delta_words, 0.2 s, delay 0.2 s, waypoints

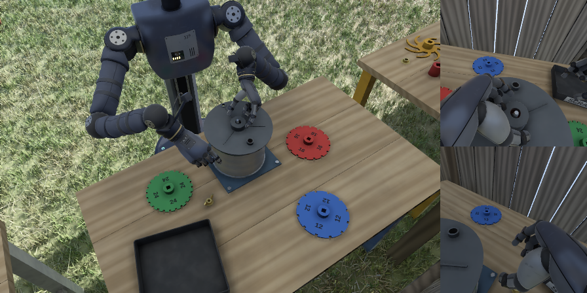R -71 798 592, 38 90 21, 64 -9 -76, 35, tips 15 12 125, 15 81 126, 7 44 74, -10 40 66, -21 40 59. L 21 796 748, -52 69 -50, -73 -6 68, 46, tips 15 -5 124, 15 -89 125, 6 -43 74, -10 -40 66, -21 -39 60. Base. Camera 1022, -4 79 62, 100 6 0

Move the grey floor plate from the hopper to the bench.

R right 0 tipaway 0t500500500i500500500m500500500r500501498l500500500 L down 16 tipnear 1 open 1t500500500i500500500m500500500r500500500l500500500 B500500500
